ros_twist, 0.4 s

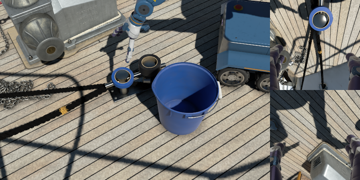R 659 -225 430, 0 0 -100, 0 100 0, 126, tips 0 -75 146, 12 74 147, -12 74 147. L 734 390 356, 41 14 -90, -55 82 -13, 126, tips 0 75 145, 12 -74 147, -12 -74 147. Camera 456 1218 1243, 16 -56 -81, -97 -23 -3

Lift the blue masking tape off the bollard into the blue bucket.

right_twist: {linear: {x: 0.000, y: 0.001, z: -0.082}, angular: {x: 0.00, y: 0.00, z: 0.00}}
right_gripper: {position: 0.126}
right_thumb: {thumb_x: 0.000, thumb_y: 0.000, thumb_z: 0.000}
right_index: {index_x: 0.000, index_y: 0.000, index_z: 0.000}
right_middle: {middle_x: 0.000, middle_y: 0.000, middle_z: 0.000}
left_twist: {linear: {x: -0.002, y: 0.000, z: -0.085}, angular: {x: 0.00, y: 0.00, z: 0.00}}
left_gripper: {position: 0.126}
left_thumb: {thumb_x: 0.000, thumb_y: 0.000, thumb_z: 0.000}
left_index: {index_x: 0.000, index_y: 0.000, index_z: 0.000}
left_middle: {middle_x: 0.000, middle_y: 0.000, middle_z: 0.000}
